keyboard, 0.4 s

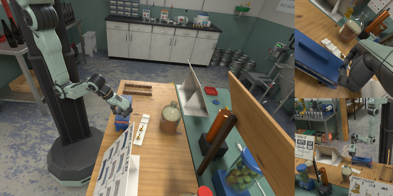R -91 645 656, 0 100 0, 100 0 -2, 4, tips 22 38 129, 24 70 131, 8 53 81, -14 50 73. Base. Camera 757, 6 61 79, 100 -9 0

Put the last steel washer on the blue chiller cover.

> f13 x4
